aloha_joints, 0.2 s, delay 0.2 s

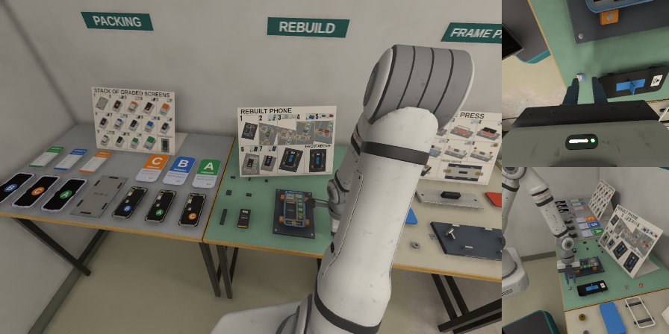R joints 29 28 136 -33 17 114, 362 -206 45, -5 -15 -99, 93 -36 1, 24. Torso joints 503. Base. Camera 5 138 739, 72 -11 -69, -14 -99 0
[0.501, 0.481, 2.378, -0.572, 0.299, 1.990, 0.22, 0.503, 0.000, 0.000, 0.000]

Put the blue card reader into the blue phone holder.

[0.523, 0.501, 2.394, -0.665, 0.286, 2.067, 0.22, 0.503, 0.000, 0.000, 0.000]
